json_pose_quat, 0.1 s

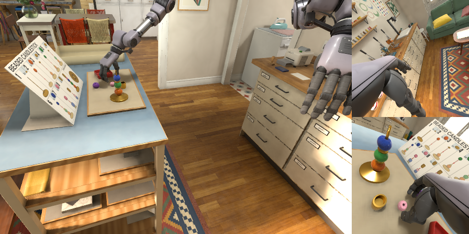R 382 -457 60, 0 0 -100, 98 -19 0, 47, tips 15 16 124, 23 77 125, 5 77 125, -11 40 66, -27 37 59. L 593 424 332, 0 0 -100, -100 0 0, 96, tips 15 12 123, 26 -105 124, 5 -106 125, -16 -106 122, -40 -102 103. Base. Camera 1092 346 542, -72 -38 -58, -51 86 6
{"right": {"position": [0.382, -0.457, 0.060], "rotation": [0.001, -0.770, -0.638, -0.001], "gripper": 0.047, "thumb": [0.015, 0.016, 0.124], "index": [0.023, 0.077, 0.125], "middle": [0.005, 0.077, 0.125], "ring": [-0.011, 0.040, 0.066], "little": [-0.027, 0.037, 0.059]}, "left": {"position": [0.593, 0.424, 0.332], "rotation": [0.000, 0.707, -0.707, 0.000], "gripper": 0.096, "thumb": [0.015, 0.012, 0.123], "index": [0.026, -0.105, 0.124], "middle": [0.005, -0.106, 0.125], "ring": [-0.016, -0.106, 0.122], "little": [-0.040, -0.102, 0.103]}, "base": [0.000, 0.000, 0.000]}

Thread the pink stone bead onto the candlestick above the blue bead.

{"right": {"position": [0.382, -0.454, 0.045], "rotation": [0.001, -0.767, -0.641, -0.001], "gripper": 0.028, "thumb": [0.015, 0.027, 0.124], "index": [0.022, 0.067, 0.125], "middle": [0.005, 0.066, 0.125], "ring": [-0.011, 0.040, 0.065], "little": [-0.027, 0.038, 0.059]}, "left": {"position": [0.593, 0.424, 0.333]}}
